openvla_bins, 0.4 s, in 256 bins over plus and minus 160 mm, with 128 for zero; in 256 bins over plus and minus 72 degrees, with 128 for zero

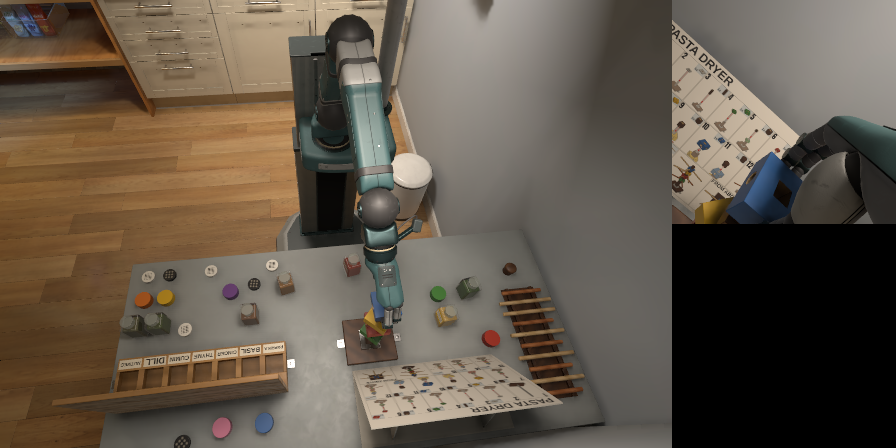R 110 177 787, 0 55 83, 13 83 -55, 51, tips 15 13 124, 21 79 125, 4 79 125. Base. Camera 1115, 3 -51 -86

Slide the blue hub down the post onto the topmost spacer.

128 132 134 128 128 128 96 128 128 128 128 128 128 128 128 128 128 128 128
